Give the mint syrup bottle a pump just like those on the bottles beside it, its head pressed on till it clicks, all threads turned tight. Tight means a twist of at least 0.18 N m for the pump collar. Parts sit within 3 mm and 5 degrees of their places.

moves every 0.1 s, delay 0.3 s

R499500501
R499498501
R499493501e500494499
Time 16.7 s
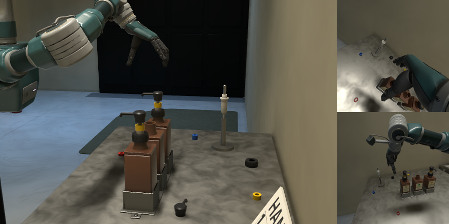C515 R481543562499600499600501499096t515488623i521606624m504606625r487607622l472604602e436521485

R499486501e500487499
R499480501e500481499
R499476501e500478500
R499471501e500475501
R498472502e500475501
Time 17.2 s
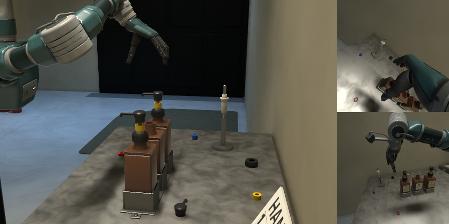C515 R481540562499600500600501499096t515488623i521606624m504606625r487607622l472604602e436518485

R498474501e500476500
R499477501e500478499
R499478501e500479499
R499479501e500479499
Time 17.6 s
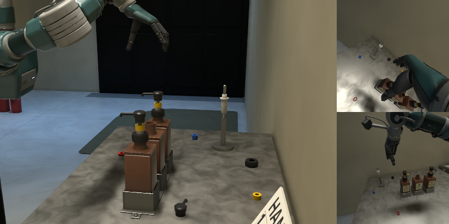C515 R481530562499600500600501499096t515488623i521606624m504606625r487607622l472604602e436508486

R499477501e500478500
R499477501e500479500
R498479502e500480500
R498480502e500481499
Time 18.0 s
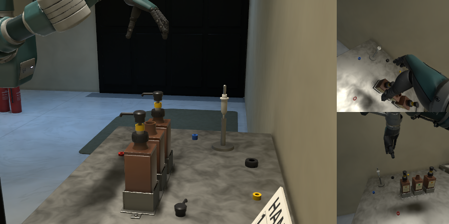C515 R481520562499600499600501499096t515488623i521606624m504606625r487607622l472604602e436498486

R499479501e500480499
R499479501e500480499
R499482501e500481499
R499487501e501485498
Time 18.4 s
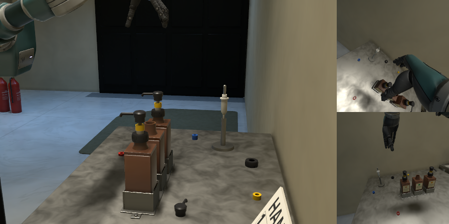C515 R481511562499600499600501499096t515488623i521606624m504606625r487607622l472604602e436489486

R499493501
hold
hold
hold
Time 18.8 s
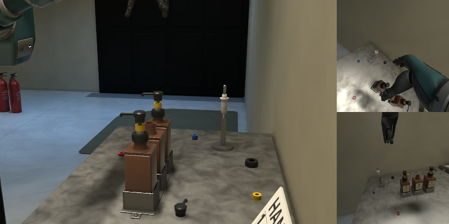C515 R481503562499600499600501499096t515488623i521606624m504606625r487607622l472604602e436481485

hold
hold
B502496507
B507488521
B514479539
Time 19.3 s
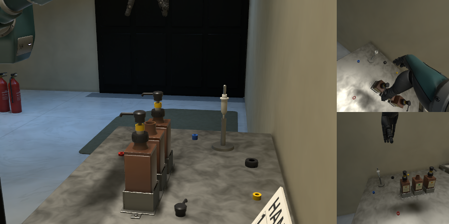C515 R481503562499600499600501499096t515488623i521606624m504606625r487607622l472604602e436481485

B520471554
B525465565
B527462570
B526462570
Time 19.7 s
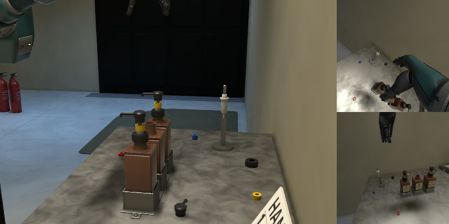C515 R483503565500600499600500505096t515488623i521606624m504606625r487607622l472604602e443481485

B524465565
B520471555
B515479541
B508488523
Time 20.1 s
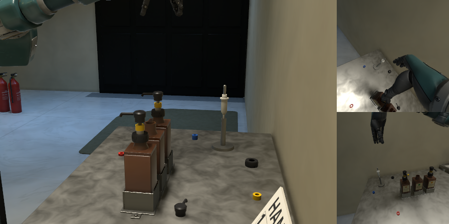C515 R492503574499600499598501521096t515488623i521606624m504606625r487607622l472604602e468481490

hold
hold
hold
hold
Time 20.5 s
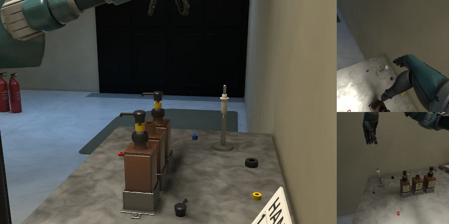C515 R498503584499600499593501536096t515488623i521606624m504606625r487607622l472604602e484480496

hold
hold
hold
hold
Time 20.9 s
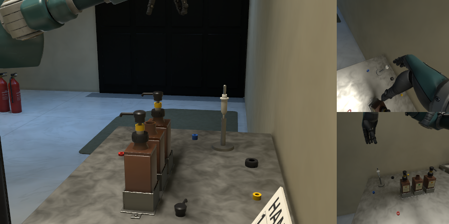C515 R496503584500600499593500536096t515488623i521606624m504606625r487607622l472604602e483481496

hold
Rr500499500
Ri501500500m501500500r500482501l500495503
Ri502500500r501452490l503467506
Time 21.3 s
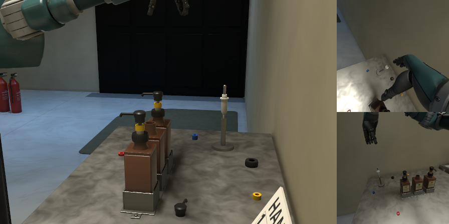C515 R497503584500600499593501536096t515488623i521606624m504606625r487607622l472604602e483481496

Rm502500500r502437461l507440489
Ri502500500r502454449l507441460
Rr502480458l502468454
Rr501497482l501494468
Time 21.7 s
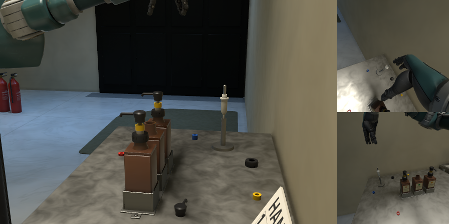C515 R497503584500600499593501536096t515488623i522605624m505606625r488586622l472595607e483481496

Rl501501491
Rt500502501i500495501m500498500r500501496l501501496
R500495500t500507501i500489501m500492500r500501496
R503490500t500511501i500486501m500488500
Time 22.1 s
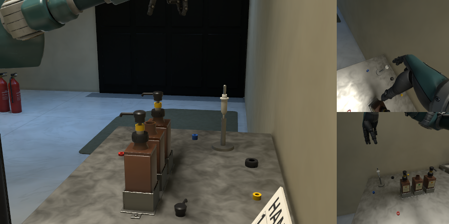C515 R497503584500600499593501536096t515488623i524605624m506606625r490540571l478538564e483481496

R515487500t500512501i500488500m500488500l500500499
R528489500t500513500i500489500m500488500
R539501500t500512500i500489500m500488500
R545516500t500512500i500489500m500488500
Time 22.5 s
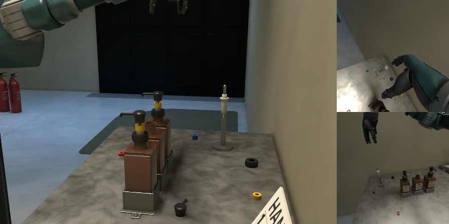C515 R498501583500600499593501536088t515494624i524595626m506599625r490540567l479539560e483480496

R544529500t500512500i500489500m500488500
R540535501t500511500i500488500m500488500
R535540502500503499500t500510500i500494500m500489500
R532543502500506499500t500508500i500495500m500495500
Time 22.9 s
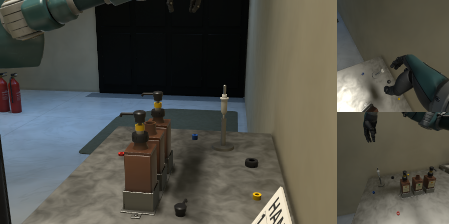C515 R513501583499600499593501536058t515509624i524581626m506584625r490540566l479539560e484482496

R529546502500511499500t500503500m500496500
R527547502500514499500t500503500
R524548503501515499500t500503499i500497499m500496499r500500499
R522549503500516499500t500502500i500500499m500499500
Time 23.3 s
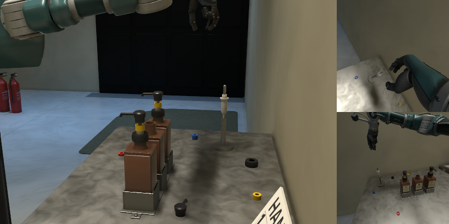C515 R530517583499600499595501532035t515521625i524571626m506571625r490540566l479539560e486491497

R520550502500516499500i500501500
R517549502500515499500
R513542501500512500500
R508532501500510500500
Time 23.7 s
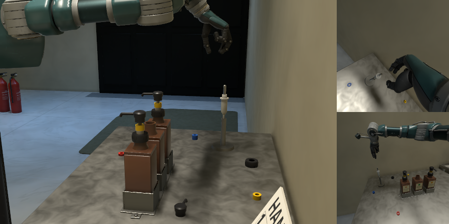C515 R541537584499600500599501511028t515525624i524568625m506568625r490540566l479539560e488499502

R504522501500507499500
R501515501500505499500
R500509501
R499505501500502500500
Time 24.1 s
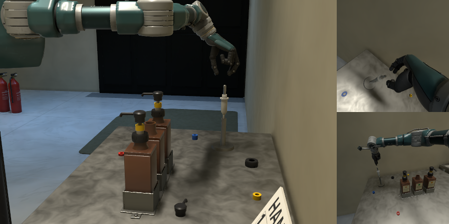C515 R548555584499600500600501493030t515525624i524570625m506569625r490540566l479539560e488507508

R499502500
hold
hold
hold
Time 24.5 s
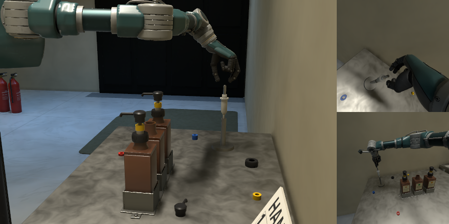C515 R549560584500600500599500488030t515525624i524570625m506569625r490540566l479539560e488509510

hold
hold
R498499501
R497498501
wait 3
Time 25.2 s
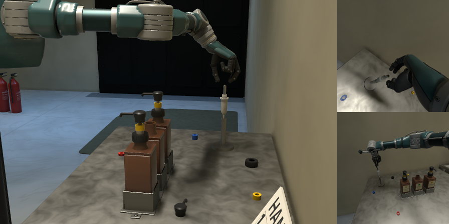C515 R549560584500600500599500487030t515525624i524570625m506569625r490540566l479539560e488510510

R499504501
R500509501
R500516500
R500521500
R499524500
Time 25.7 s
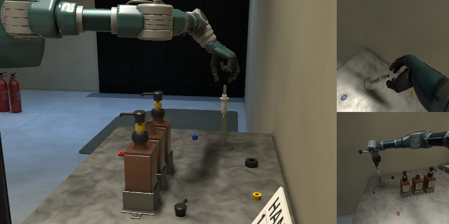C515 R548560584500600500599500487030t515525624i524570625m506569625r490540566l479539560e488510510

R499524501t500503500i500497500m500497500
R498519501t500509500i500491500m500492500
R498513500t500504500i500495500m500497500
Rt500506499i499497499m500497499l500500499
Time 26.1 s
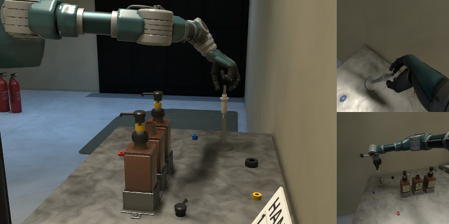C515 R549569584500600500599500487030t515525624i524570625m506569625r490540566l479539560e488514511

R498501500t500501500i500497500m500498500l501500500
Rt500504500i500495500m500496500
Ri500496500r500500501l500500501
Rt500501500i500499500m500501501
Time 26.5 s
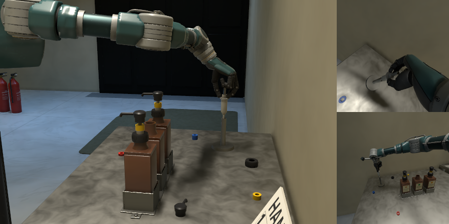C515 R549574584500600500599500487018t515531625i524563626m506563625r490540566l479539560e488516511

Rt500506498i499497499m500499500r500500499l500500499
R498500501t501512496i499494498m500497498r500500497l500500497
R498495501t501515494i499492497m500495497l501500497
R499486501t501514495r500500497l501500497
R499471501i498490497m500493498r500500497l501501498
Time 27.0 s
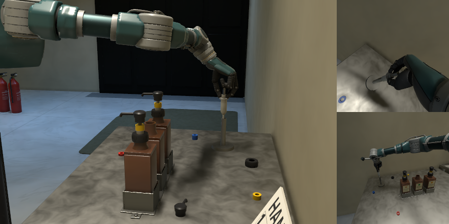C515 R549574584500600500599500487013t515533624i524561626m506560625r490540566l479539560e488516511

R499459500l501500498
R499449500r500500497l500500498
R498444499m500494498l500500498
R495443495500504500500
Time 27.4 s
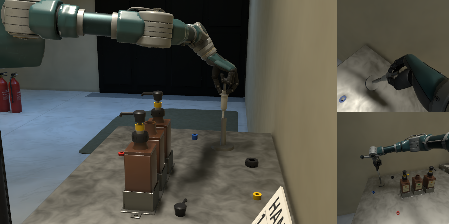C515 R549569584500600500599500487011t515535624i524561626m506560624r490540562l479540556e488514511

R490447489500508500500t501514496r500501497l500501498
R482454479500512500500
R474462469500515500500
R470468462500517500500r499501499l500501499
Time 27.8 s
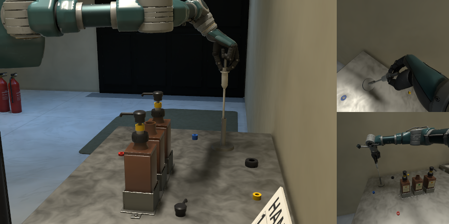C515 R548547583500600500599500485011t515535624i524561626m506560625r490540560l479540554e488503510

R468471460500517501500
R466475460499516501500e492475470
R465478459499516501500r500501499e488466469
R465480458499517500500e484463468
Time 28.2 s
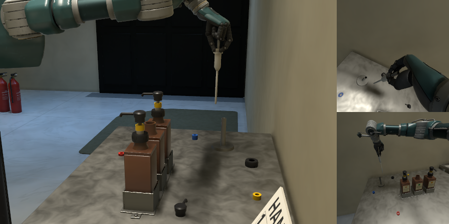C515 R539531572501600501594500466011t516535624i524561626m506560625r490541557l479541552e487495501

R465482458499517501500e481464469
R464484457499517501500e477464468
R464486457500517501500e474467468
R464489456500517501500e472471468
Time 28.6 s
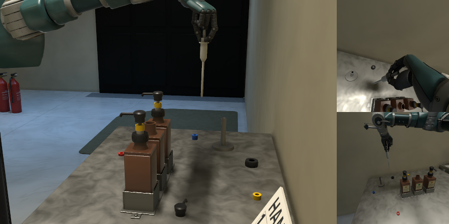C515 R527522557501600501585500448011t516535624i524561626m506560625r490542556l478542552e482483488

R464492456499516501500e470473469
R463495456499516501500e468476469
R463498456499517501500e470486468
R463503456500517501500e476501466
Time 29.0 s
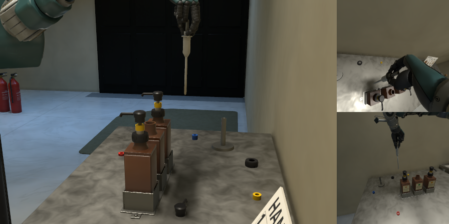C515 R510516536501600501568500427011t516535624i524561626m506560625r490542556l478542551e472469474

R465508457500516501500e480512465
R471513465500513501500e483512471
R478516475499509500500e487511479
R486516486e493509487
